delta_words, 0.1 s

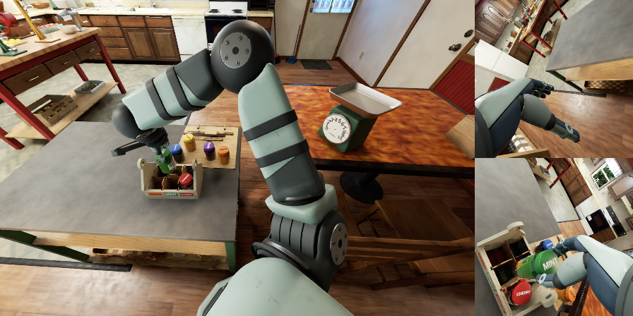R -253 415 393, 1 100 -1, -34 1 94, 43, tips 13 12 105, 20 67 105, 5 66 105, -8 36 47. L -544 358 -78, 0 100 0, 77 0 -64, 81, tips 13 10 103, 18 -89 104, 3 -89 105, -11 -90 102. Base. Head -50 48. Camera 640, 0 74 67, 100 0 0

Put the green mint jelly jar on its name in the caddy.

R left 11 down 26 near 12 tipaway 0 close 15t502526494i499487498m500486496r500500500 L right 0 tipaway 0 B500500500
